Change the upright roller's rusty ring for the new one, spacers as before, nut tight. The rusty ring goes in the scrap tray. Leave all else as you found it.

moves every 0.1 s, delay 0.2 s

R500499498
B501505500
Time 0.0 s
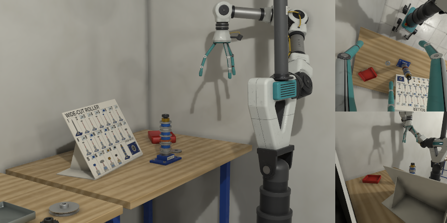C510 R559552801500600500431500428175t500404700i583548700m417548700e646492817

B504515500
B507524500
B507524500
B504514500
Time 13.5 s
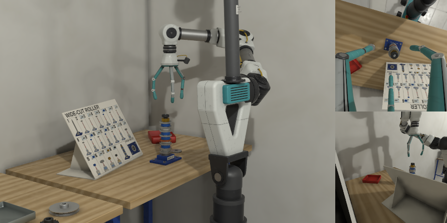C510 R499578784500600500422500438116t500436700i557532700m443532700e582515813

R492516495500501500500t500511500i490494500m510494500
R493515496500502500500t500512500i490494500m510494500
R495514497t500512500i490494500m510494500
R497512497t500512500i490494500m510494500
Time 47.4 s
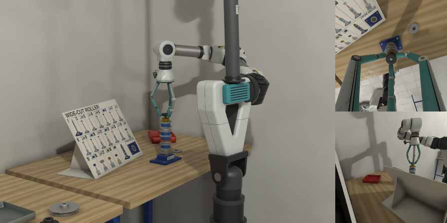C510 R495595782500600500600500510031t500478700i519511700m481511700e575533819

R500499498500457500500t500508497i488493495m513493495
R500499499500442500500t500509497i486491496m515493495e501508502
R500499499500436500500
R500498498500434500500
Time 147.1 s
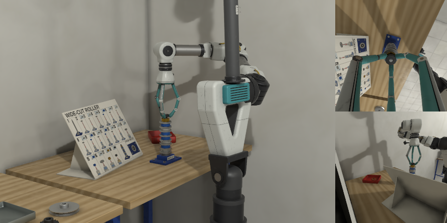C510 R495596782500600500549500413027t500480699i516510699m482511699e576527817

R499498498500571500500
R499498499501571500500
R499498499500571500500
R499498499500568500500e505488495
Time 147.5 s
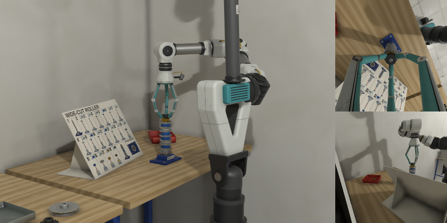C510 R495596782500600500469500405027t500480699i516510699m482510699e577523816

R500498499500549500500
R500498499
R500498499500510500500
hold
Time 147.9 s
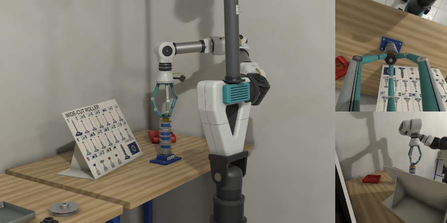C510 R495596782500600500420500440027t500480699i516510699m482510699e577520814

hold
hold
R500498499501498500500t500507498i492496498m508492497
R500498499501493500500t500499500i499500500m500500501
R500498499500474500500i501500500m499500500
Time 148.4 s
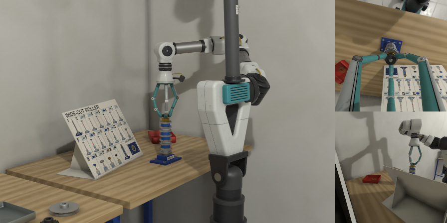C510 R495596782500600500419500441028t500479699i516510699m482511699e577519814

R500499499500453500500t500499500i501500500m499501500
R500500499500437500500t500499499i502500499m498501499
R500500499500431500500t500498500i502501500m498502500e500515506
R500499499500429500500i501500499
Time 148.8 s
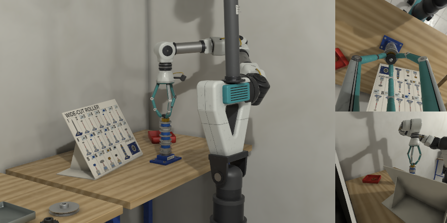C510 R495596782500600500451500413032t500477699i519512699m480511700e577522816

R500499498500428500500i501501500
R500499498500428500500i502500500e500511504
R500499498501428500500
R500499498501428500500t500499500
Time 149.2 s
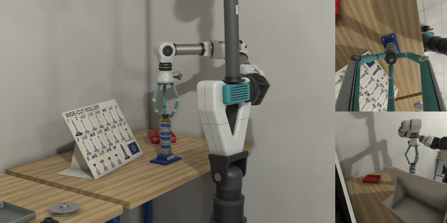C510 R495596782500600499530499405036t500475699i520512699m479513700e576527817

R500499498501428500500
R500499498500428500500
R500499499500428500500e500513504
R500499498500428500500
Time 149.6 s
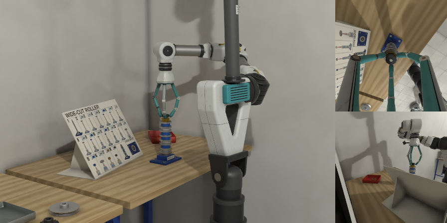C510 R495596782500600500591500458037t500475699i521512699m479513700e575531819

R500499498500428500500
R500500498500428500500e500511503
R500499499500428500500m499500500
R500499499500429500500
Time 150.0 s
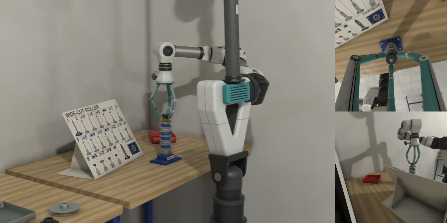C510 R495596782500600500592500539037t500474699i521512699m479513700e574534820

R500498498500432500500
R500499498500451500500
hold
hold
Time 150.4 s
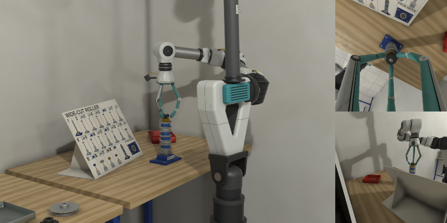C510 R495596782500600500540500592037t500474699i521512699m478513700e574538820

hold
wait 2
Rt500505500i497498501m505497500
hold
Rt500505500i496498500m505497500
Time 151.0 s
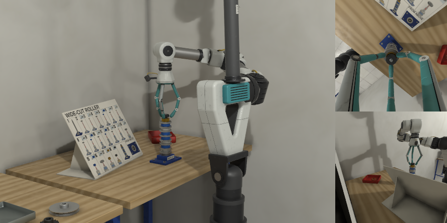C510 R495596782500600499532500595037t500475699i521512699m478513700e573538820

Rt500505500i495497500m500500499
Rt500508497i488493496m512493496
Rt500517494i478487491m523487491
Rt500517494i477487490m524486491
Ri478488491
hold
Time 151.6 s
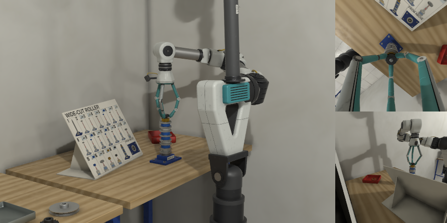C510 R495596782500600500532500595027t500481699i517510699m481510699e573538820

hold
R500499499500520500500m524488491e504496499
R500499499501540500500
R500499499501556500500
R500499499500561500500e505491498
R500499499500563500500t500518494i473489490m525485490
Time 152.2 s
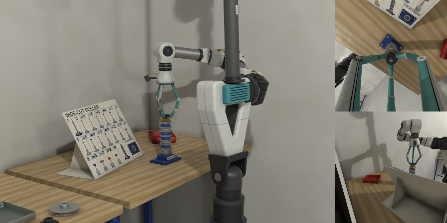C510 R495596782500600500556500583027t500481699i518509699m482510699e574536820

R500499499500563500500t500516495i476490491m523486491
R500499499500564500500t500517494i475490490
R501499499500563500500t500516495i476490491m522487491e505493498
R501498498500558500500
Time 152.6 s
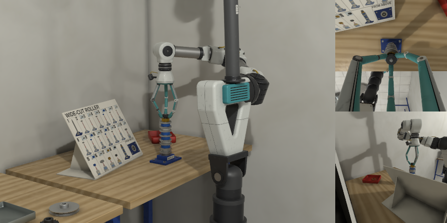C510 R495596782500600500597500525027t500481699i518509699m482510699e575533819

R501498498501552500500m523488491
R501499498500546500500t500518494i474488490m526486490
R501499498500541500500t500521493i470487488m529484488
R501499498500536500500t500523492i467485486m532482486e504494498
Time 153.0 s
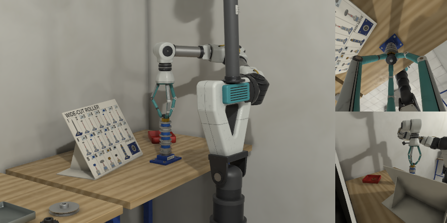C510 R495596782500600500592500461027t500481699i518509699m482510699e575531819

R500498498500532500500
R500498498501528500500m532483486
R501498498500526500500i467486486m531482486
R501499498500523500500i466488485
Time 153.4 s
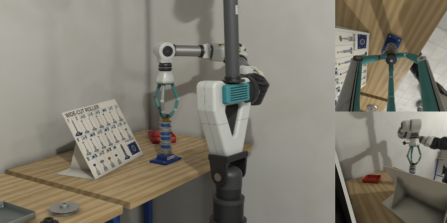C510 R495597782500600500568500427026t500481699i518508699m483511699e576529818

R501499498500521500500i465489485m528479486
R501498498500520500500i464491486
R501498498500518500500
R501498498500515500500i463492486m527477487
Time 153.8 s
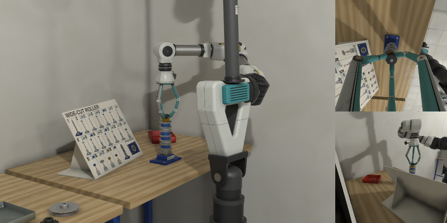C510 R495597782500600500547500412026t500481699i519507699m484512699e576528818

R501498498500511500500
R501498497500508500500i462494485m526475486
R501498497500507500500
R501498497500507500500
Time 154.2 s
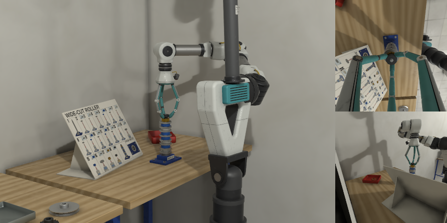C510 R495597782500600500532500405026t500481698i519506699m485513699e577527817

R501498497500507500500i461496485m525474486
R500498497500507500500
R500498497500507500500i461497485m525473486
R500498497500507500500
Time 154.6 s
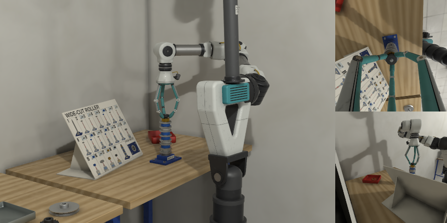C510 R495597782500600500525500403026t500481699i519506699m484513699e577527817

R500498497500507500500i460497485m525472486
R500499497500506500500e502497499
R500499497500506500500
R500498497500507500500t501522492i460498485
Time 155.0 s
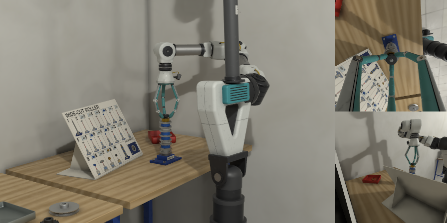C510 R495597782500600500518500402026t500481698i519507699m483510699e577526817

R500499498500499500500
Ri459499484m526473485
hold
Ri459499484m526474486
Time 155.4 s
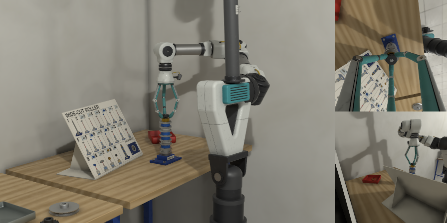C510 R495597783500600499515499401026t500482698i519507699m483510699e577526817

hold
Rt500511497i481495494m514487494
R500498497501500500500t500499500i500499500m501500500
Ri501501500m499500500
Rt500499500m498500500
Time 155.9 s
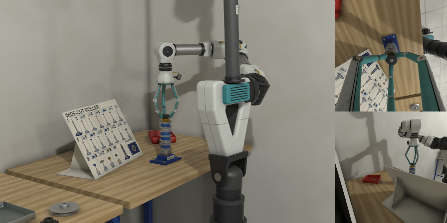C510 R495597782500600499517500401028t500481699i520506699m482510699e577526817

R500496498t500499500i500503500m498501500
R500490498t500498500i501502500m498501500
R500479498t500491500i507506500m493504500
R500465498t500485500i511509500m489507500
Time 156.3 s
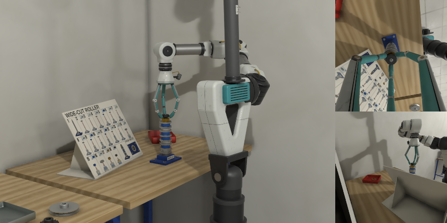C510 R495596782500600500517500402033t500478699i521509700m480511699e576525817

R500455497t500482501i514510500m486509500
R500450497t500485501i513509500m486508500
R500453497m491505500
R500464498t500496500
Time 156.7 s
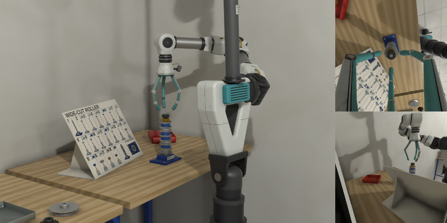C510 R495583782500600500517500401071t500458700i536520700m464521700e577521815

R500476498
hold
hold
hold
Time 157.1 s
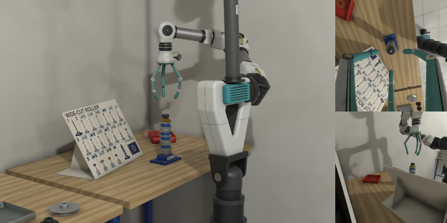C510 R495573782500600500517500401079t500454700i540523700m460523700e576517813

hold
hold
hold
hold
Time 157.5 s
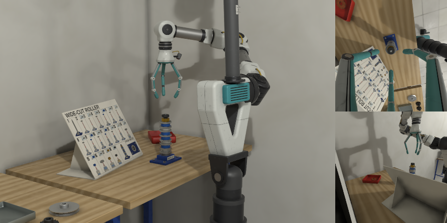C510 R495573782500600500517500401079t500454700i540523700m460523700e576517813

hold
hold
hold
hold
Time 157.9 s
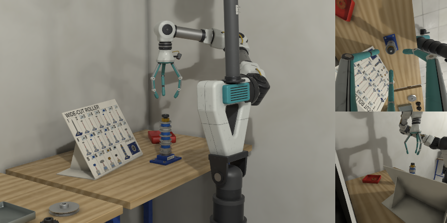C510 R495573782500600500517500402079t500454700i540523700m460523700e576517813

done
